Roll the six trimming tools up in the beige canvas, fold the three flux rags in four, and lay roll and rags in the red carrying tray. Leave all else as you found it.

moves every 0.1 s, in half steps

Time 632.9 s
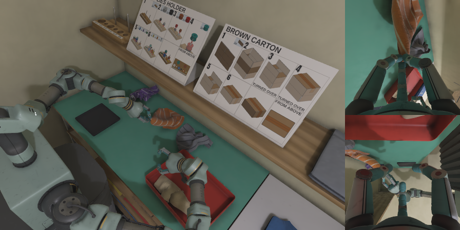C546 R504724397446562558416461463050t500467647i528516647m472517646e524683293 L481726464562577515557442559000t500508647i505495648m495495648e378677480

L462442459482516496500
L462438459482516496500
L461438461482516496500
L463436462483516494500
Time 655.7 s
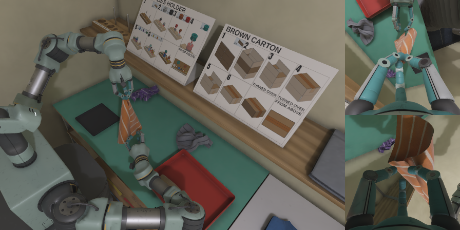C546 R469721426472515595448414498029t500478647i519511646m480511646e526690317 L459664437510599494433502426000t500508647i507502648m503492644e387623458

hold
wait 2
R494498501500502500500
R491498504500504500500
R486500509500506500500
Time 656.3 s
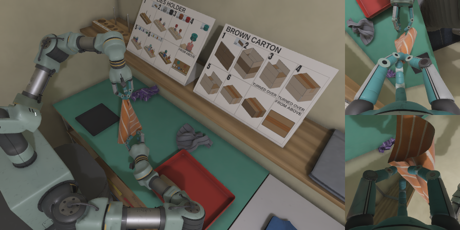C546 R469721426473515595448414499029t500478647i519511646m480511646e526690318 L459664438510599494433502426000t500508647i507502648m503492644e387623458

R483500511500508500500
R483500515500512500500
R484500517500514500500
R490500518500516500500
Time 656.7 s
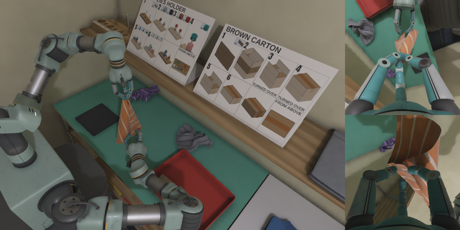C546 R467722429479515597449414502029t500478647i519511646m480511646e525692323 L459664438510599494433502426000t500508647i507502648m503492644e387623458

R494500519500518500500
R496498518500518500500
R497498514500516500500
hold
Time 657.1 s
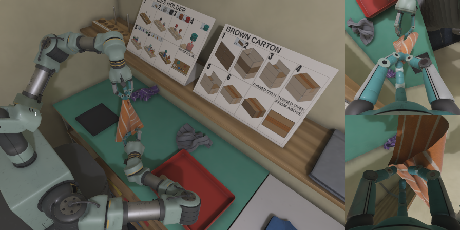C546 R466722432488515598449414506029t500478647i519511646m480511646e524695329 L459664438510599494433502426000t500508647i507502648m503492644e387623458

hold
hold
hold
hold
hold
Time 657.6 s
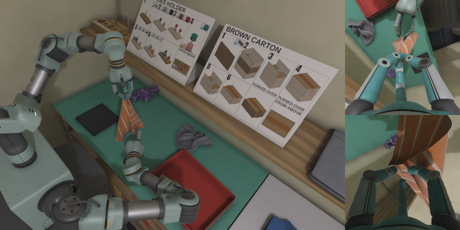C546 R467722432490515598449414508029t500478647i519511646m480511646e524695330 L459664438510599494433502426000t500508647i507502648m503492644e387623458

hold
hold
hold
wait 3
L503498495
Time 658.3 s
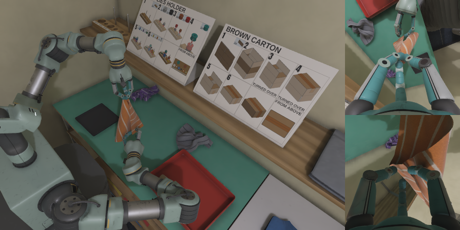C546 R467722432490515598449414508029t500478647i519511646m480511646e524695330 L459664438510599494433502426000t500508647i507502648m503492644e387623458

R496498499500498500500 L508500489
R496498499500496500500 L516500481
R496498499 L521502476
R496496499500494498500 L526502473
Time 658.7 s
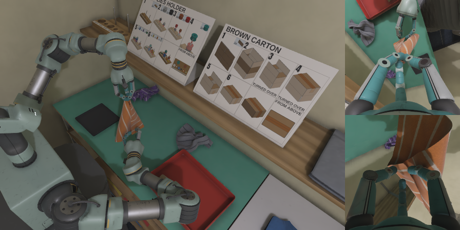C546 R466722432489515598449414507029t500478647i519511646m480511646e524695330 L461664436510599494433502426000t500508647i507502648m503492644e390623457

R494496499 L527504471
R494496499500494500500 L527504471
R492498498500494500500 L527502471
R494498499500494500500 L527502471
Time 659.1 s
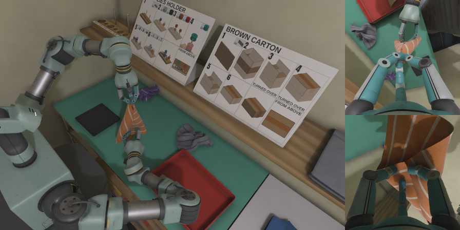C546 R466722432485515598449414505029t500478647i519511646m480511646e524694329 L466665431510599494433502426000t500508647i507502648m503492644e395623455

R494498499500494500500 L527502471
R494498499500494500500 L527504469
R494496499500494500500 L527502471
R494498499500494500500 L524502474
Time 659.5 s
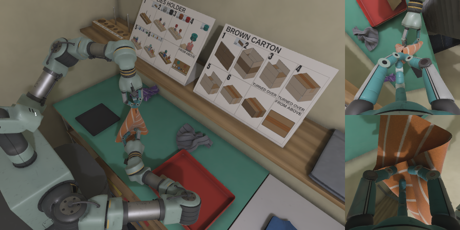C546 R465722432482515597449414503029t500478647i519511646m480511646e524694329 L471666426510599494433502426000t500508647i507502648m503492644e400623451

R494498499 L516500481
L509500488
hold
hold
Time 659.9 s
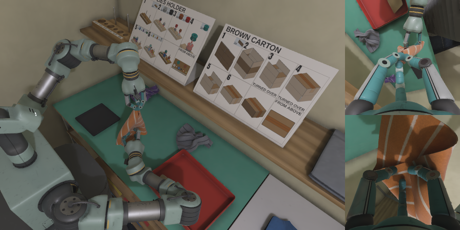C546 R465722432481515597449414503029t500478647i519511646m480511646e524694328 L474667424510599494433502426000t500508647i507502648m503492644e403623450

hold
hold
hold
hold
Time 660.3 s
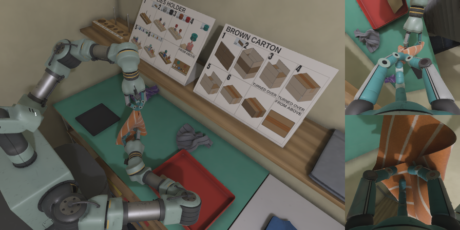C546 R465722432481515597449414503029t500478647i519511646m480511646e524694328 L474667424510599494433502426000t500508647i507502648m503492644e403623450

hold
hold
hold
hold
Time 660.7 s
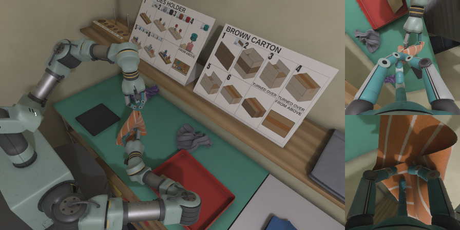C546 R465722432481515597449414503029t500478647i519511646m480511646e524694328 L474667424510599494433502426000t500508647i507502648m503492644e403623450

hold
hold
hold
hold
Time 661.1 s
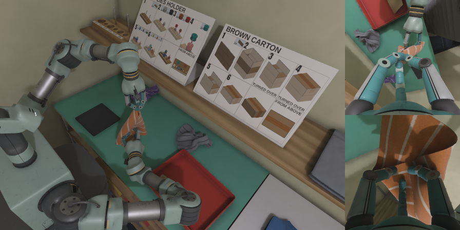C546 R465722432481515597449414503029t500478647i519511646m480511646e524694328 L474667424510599494433502426000t500508647i507502648m503492644e403623450

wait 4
R499496496500498500500 L493498503497500495500
R502496492t500499500i501501500m500501500 L488498508496500489500
R505496485498494500500e504488480 L479498514492500482500
R508498481498494500500t500498500i502501500m499501500e508484473 L473496521491498476500
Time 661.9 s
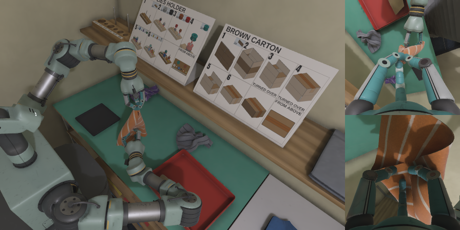C546 R465722431479515597449414502030t500477647i520511646m480512646e525693327 L473667424514599492433504426000t500508647i507502648m503492644e400625453

R508498479498492498500 L468496524488498471500
R508496479500492498500t500498500i502501500m498501500 L468496524488500471500
R511496478500492500500i501501500 L468498524486500470500
R511498478500492500500i501501500m498501500 L469498522486500470500
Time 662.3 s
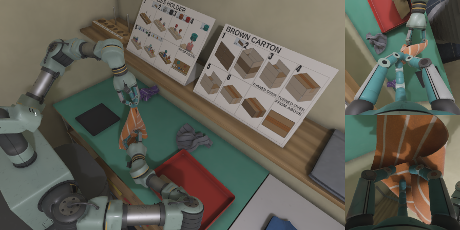C546 R467722428475515596448415500034t500475647i522512646m479513646e526691321 L469666428530594485435509425000t500508647i507502648m503492644e389631463

R513498478498492500500t500499500i501501500 L469498522486500470500
R511498478498492500500t500498500i502501500m498501500 L469498522486500470500
R511496478500492500500 L468498524488500471500
R511496478500492500500t500498500 L468498524488500469500
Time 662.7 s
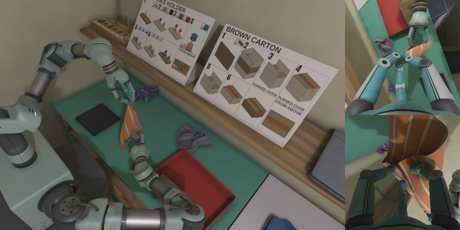C546 R469722424471516594448414499038t500473647i523513647m477514646e526690315 L465666432545587478437514424000t500508647i507502648m503492644e378640471

R511496478500492500500i501501500 L470498524488500469500
R511496478500492500500t500499500i501501500m499501500 L471498523486500470500
R511496478500492500500i501501500 L471498523486500470500
R511498478500492500500t500498500i502501500m498501500 L471498523486500470500
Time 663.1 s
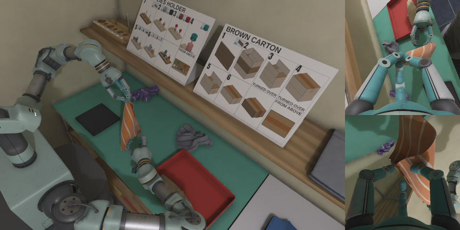C546 R471722420467516593448414496040t500472647i524514647m476514646e526691309 L461666436559576472440519423000t500508647i507502648m504492644e367649477

R511498476500492500500 L471500523488500471500
R511498478498492498500 L471500523488500471500
R510498480 L474500519489500473500
R507498485498494500500 L479498514492500480500
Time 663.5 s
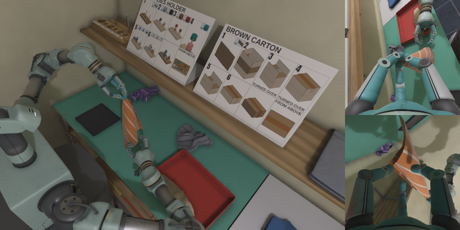C546 R473722417463517591448415495043t500470647i526515647m475515646e525692303 L457666440570563467443523421000t500508647i507502648m504492644e356659480

R504498491500496500500 L486498507495500487500m522523475
hold
hold
R498496498
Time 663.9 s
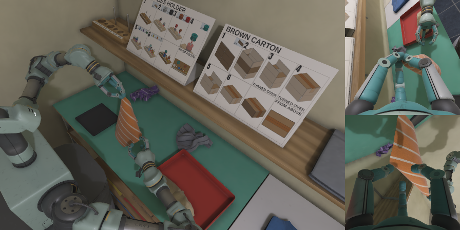C546 R473722416461517591448415494043t500470647i526515647m475515646e525693301 L455666441574558466444524420000t500508647i507503648m504492644e352663480

hold
hold
hold
hold
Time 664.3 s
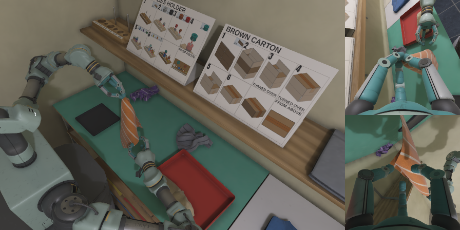C546 R473722416461517591448415494043t500470647i526515647m475515646e525693301 L455666441574558466444524420000t500508647i507503648m504492644e352663480

L500498498
hold
hold
hold
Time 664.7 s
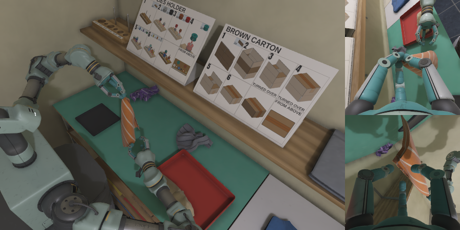C546 R473722416461517591448415494043t500470647i526515647m474515646e525693301 L455666441574558466444524420000t500508647i507503648m504492644e352663480

hold
hold
hold
hold
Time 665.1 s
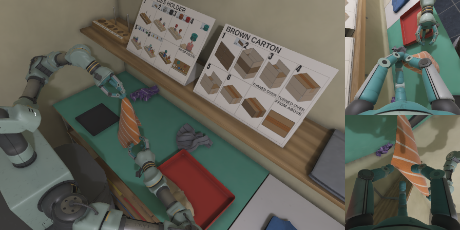C546 R473722416461517591448415494043t500470647i526515647m474515646e525693301 L455666441574558466444524420000t500508647i507503648m504492644e352663480

hold
hold
hold
hold
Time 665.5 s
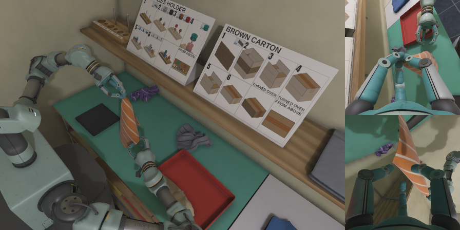C546 R473722416461517591448415494043t500470647i526515647m474515646e525693301 L455666441574558466444524420000t500508647i507503648m504492644e352663480

hold
hold
hold
hold
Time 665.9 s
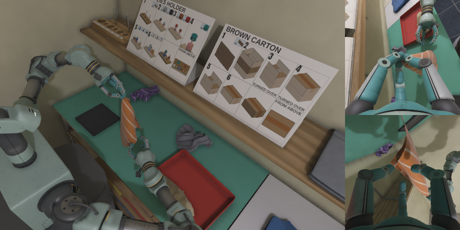C546 R473722416461517591448415494043t500470647i526515647m474515646e525693301 L455666441574558466444524420000t500508647i507503648m504492644e352663480

hold
hold
hold
hold
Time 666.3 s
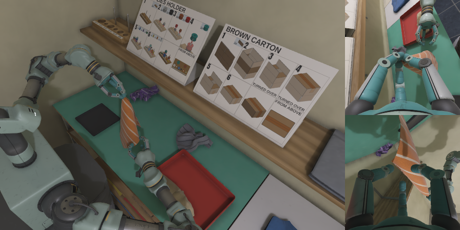C546 R473722416461517591448415494043t500470647i526515647m474515646e525693301 L455666441574558466444524420000t500508647i507503648m504492644e352663480

hold
hold
hold
hold
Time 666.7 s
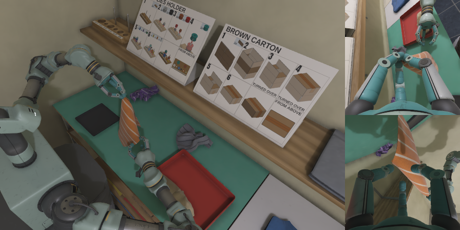C546 R473722416461517591448415494043t500470647i526515647m474515646e525693301 L455666441574558466444524420000t500508647i507503648m504492644e352663480

hold
hold
hold
hold
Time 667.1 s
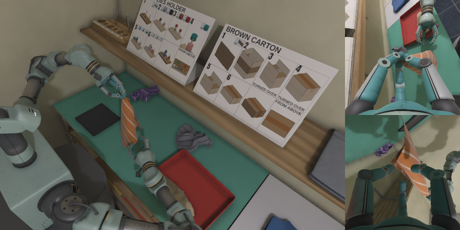C546 R473722416461517591448415494043t500470647i526515647m474515646e525693301 L455666441574558466444524420000t500508647i507503648m504492644e352663480

hold
hold
hold
hold
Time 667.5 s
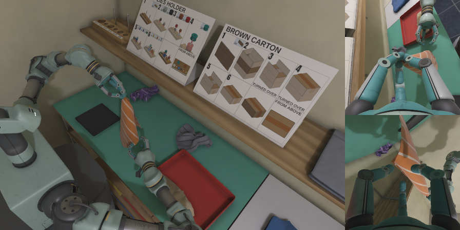C546 R473722416461517591448415494043t500470647i526515647m474515646e525693301 L455666441574558466444524420000t500508647i507503648m504492644e352663480

hold
hold
hold
R505496497501496496500 L499498496500502500500
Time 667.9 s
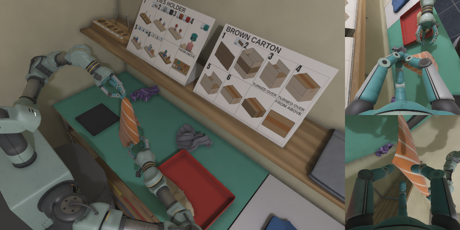C546 R473722416461517591448415494043t500470647i526515647m475515646e525693301 L455666441574558466444524420000t500508647i507503648m504492644e352663480

R514496493502490490500 L498498491500504500500
R527494489501484484500 L498498489500508500500
R538496485501478478500 L497496485500510500500
R544494485501474474500e487536473 L497496485500512500500
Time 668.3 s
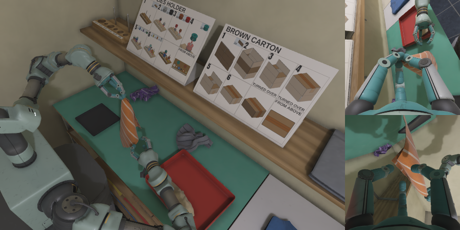C546 R477722415456519588443419489043t500470647i526515647m474515646e524695297 L455666440573558463442524422000t500508647i507503648m504492644e353663480

R546496483502472472500e489532483 L497496483500514500500
R544494485502472472500e493524492 L497498483500514500500
R542494484503472474500e497512504 L497498483500514500500
R538494485503470474500 L497498483500514500500
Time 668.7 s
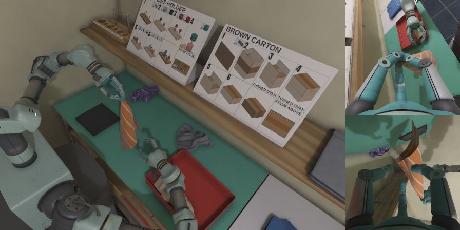C546 R484721412447526580433429479043t500470647i526515647m474515646e522699295 L455666437569558458436524427000t500508647i507503648m504492644e355663481

R535492487505470477500 L497496483500514500500
R533492490507470477500 L497498483500514500500
R530492492507470477500 L498498481500514500500
R528494494508470479500 L498498481500514500500
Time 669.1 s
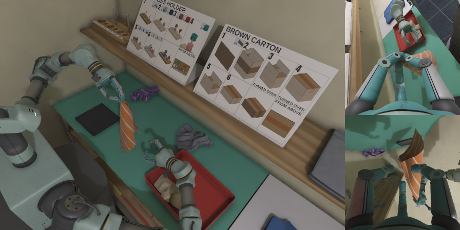C546 R490721410438532571429439465043t500470647i526515647m474515646e523699297 L455666434566558453430524432000t500508647i507503648m504492644e357664481

R524494495508470479500 L498498481500514500500
R519496498510470482500 L496498481500514500500
R516496501512470482500 L498498481500514500500
R511496504513470484500 L496496481500514498500
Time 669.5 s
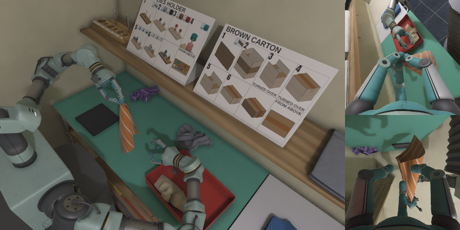C546 R494721409430535562430449450044t500470647i526515647m474515646e524698303 L455666431562559448425524438000t500508647i507503648m504492644e359664481

R509496506513470486500 L498496481500514500500
R505496507515470487500 L498496479500514500500
R505496507515470487500 L498498479500514500500
R504498509515468487500 L499498477500514500500
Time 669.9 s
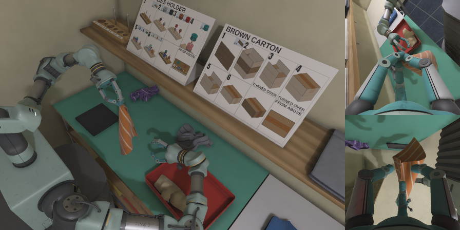C546 R495721410423536552436459435044t500470647i526515647m474515646e525698310 L455666428558559443421524444000t500508647i507503648m505492644e362664481

R504498509515468489500 L496498479500514500500
R502496509515468489500 L499498477500514500500
R502496509515468489500 L499498477500514500500
R502496509515468489500 L499498475500514500500
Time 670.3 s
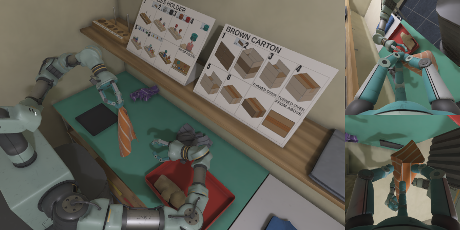C546 R496721411417538541447469421044t500470647i526515647m474515646e525697319 L455666425553559439416524450000t500508647i507503648m505492644e365665481

R503496507515468489500 L499498477500514500500
R502496509515468489500 L499498477500514500500
R500496508515468489500 L499498475500514500500
R500496508515466489500 L497498475498514500500
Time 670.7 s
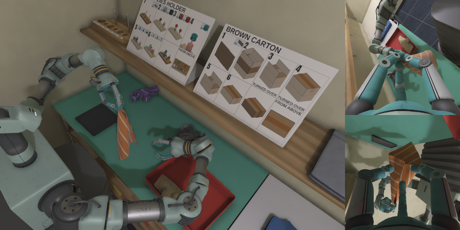C546 R496721413413540528461478411044t500470647i526515647m474515646e524694329 L455666421548559435413523457000t500508647i507503648m505492644e368665480

R498496508515466489500 L497498475498514500500
R498496508515466489500 L499498475500514500500
R496496509514466491500 L499496473500514498500
R496496509514466491500 L499496473500514498500
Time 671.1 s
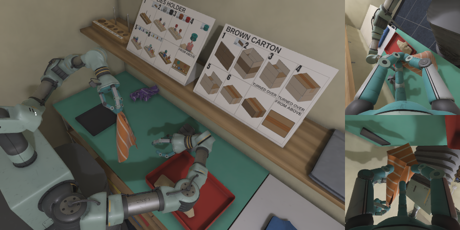C546 R497721414411544515478488403044t500470647i526515647m474515646e522690339 L454666417543558431410523464000t500508647i507503648m505492644e372665480

R494498509514464491500 L500496471500514498500
R494496509514464491500 L500498471500514500500
R494496509514466491500 L499498473500512500500
R492496507512470492500 L499498477500512500500
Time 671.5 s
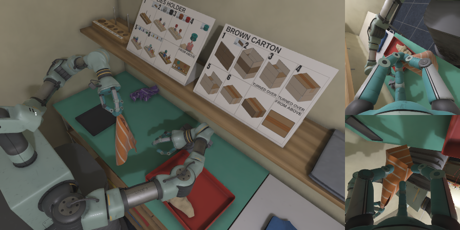C546 R496721415412547501497496400044t500470647i526515647m474515646e519686350 L455666413538558428407524471001t500508647i507503648m505492644e376665479

R493496505509476494500 L498498481
L499496487500506500500
R496496499502492498500
hold
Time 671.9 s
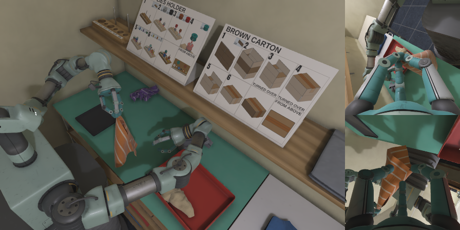C546 R496721416413550494508500400044t500470647i526515647m474515646e517683356 L454666411535558426406524475001t500508647i507503648m505492644e378665479

L499498496
hold
R495498497
hold
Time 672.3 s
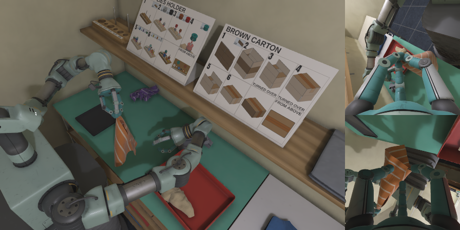C546 R496721416413550493508500400044t500470647i526515647m474515646e516683357 L454666410535558426406524475001t500508647i507503648m505492644e378665479

hold
hold
hold
hold
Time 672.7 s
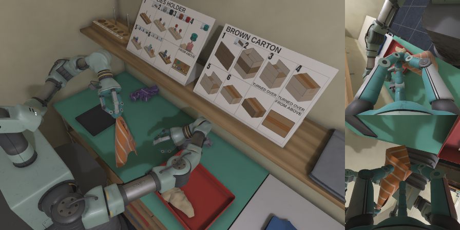C546 R496721416413550493508500400044t500470647i526515647m474515646e516683357 L454666410535558426406524475001t500508647i507503648m505492644e378665479

hold
hold
hold
hold
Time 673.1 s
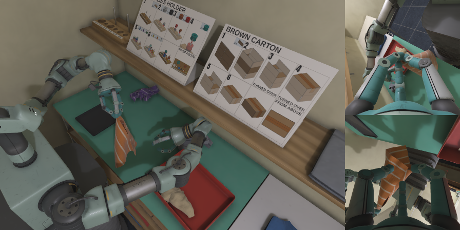C546 R496721416413550493508500400044t500470647i526515647m474515646e516683357 L454666410535558426406524475001t500508647i507503648m505492644e378665479

hold
hold
hold
hold
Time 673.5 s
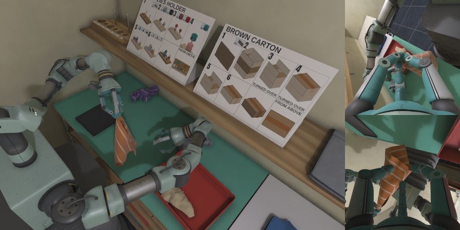C546 R496721416413550493508500400044t500470647i526515647m474515646e516683357 L454666410535558426406524475001t500508647i507503648m505492644e378665479

hold
hold
hold
hold
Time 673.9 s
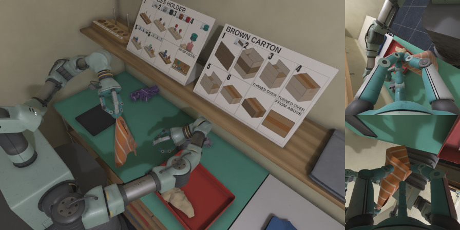C546 R496721416413550493508500400044t500470647i526515647m474515646e516683357 L454666410535558426406524475001t500508647i507503648m505492644e378665479

hold
hold
hold
hold
